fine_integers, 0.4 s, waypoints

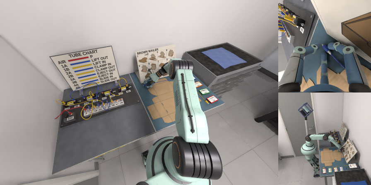R 599 -86 19, 8 74 -67, -7 -66 -74, 24, tips 0 -20 147, 18 9 146, -18 9 146. Base. Head -20 53. Camera 38 185 709, 56 -21 -80, -34 -94 0
59854,-8634,1850,-23004,1190,-541,2381,0,-1998,14665,1786,865,14609,-1796,855,14617,0,0,0,-3503,9262

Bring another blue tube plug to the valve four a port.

59853,-8634,1551,-23001,1191,-535,2217,0,1413,12476,-2248,-1269,11317,2163,-1275,11317,1,-1,0,-3497,9262
